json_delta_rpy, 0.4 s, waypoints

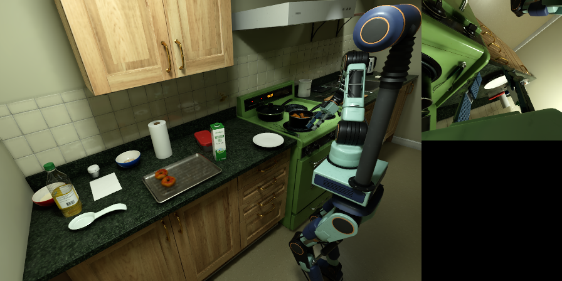R 325 -298 1006, 33 63 -70, -78 60 18, 62. Base. Camera -213 993 1626, 69 -55 -46, -66 -74 -10

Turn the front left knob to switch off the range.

{"arm": {"position": {"x": -36.7, "y": 5.5, "z": -25.0}, "rotation": {"roll": 18.0, "pitch": 14.0, "yaw": -21.7}}, "base": {"forward": -0.1, "left": -0.2, "turn_left": 0.0}}
